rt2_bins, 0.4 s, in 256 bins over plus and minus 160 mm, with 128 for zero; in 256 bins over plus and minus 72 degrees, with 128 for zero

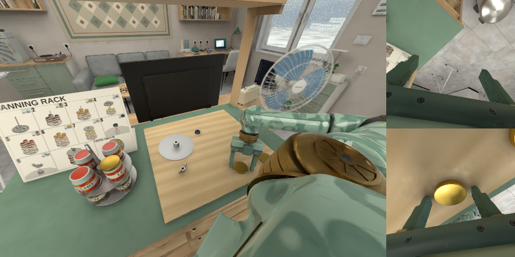R 205 -445 24, -15 31 -94, -91 -42 0, 72. L 443 315 309, 43 -1 -90, -1 100 -1, 110. Base. Head -52 39. Camera 161 -67 487, 48 -61 -63, -78 -62 0

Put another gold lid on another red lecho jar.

0 128 128 128 128 128 128 157 128 128 128 128 128 128 0 128 128 128 128 128
